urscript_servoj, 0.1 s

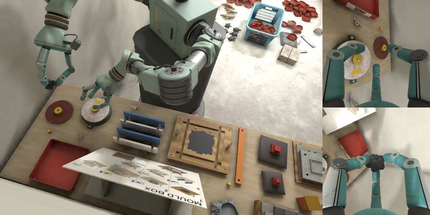R joints 123 3 -95 66 -99 63 -117, 638 144 381, 60 50 -63, 80 -33 50, 30, tips 0 -22 145, 21 12 145, -21 11 145. L joints 115 29 -120 130 62 -85 -46, 559 93 137, 81 -12 -58, 57 -9 82, 52, tips 0 34 146, 29 -17 147, -29 -17 147. Torso joints 245. Base. Camera 595 621 856, -31 -39 -86, -81 58 3
servoj([2.1456, 0.0523, -1.6636, 1.1501, -1.7362, 1.1025, -2.0383]) # right
rq_move(201) # right
set_thumb([0.000, -0.022, 0.145]) # right
set_index([0.021, 0.012, 0.145]) # right
set_middle([-0.021, 0.011, 0.145]) # right
servoj([2.0021, 0.5124, -2.0912, 2.2664, 1.0743, -1.4778, -0.8031]) # left
rq_move(162) # left
set_thumb([0.000, 0.034, 0.146]) # left
set_index([0.029, -0.017, 0.147]) # left
set_middle([-0.029, -0.017, 0.147]) # left
set_torso([0.245])
set_base([0.000, 0.000, 0.0000])

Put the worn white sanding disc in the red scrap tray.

servoj([2.1463, 0.0543, -1.6630, 1.1548, -1.7428, 1.0936, -2.0273]) # right
rq_move(227) # right
set_thumb([0.000, 0.005, 0.129]) # right
set_index([-0.014, -0.010, 0.119]) # right
set_middle([0.013, -0.009, 0.119]) # right
servoj([1.8873, 0.4595, -2.1105, 2.2364, 0.9686, -1.5234, -0.7365]) # left
set_base([0.000, 0.000, -0.0002])
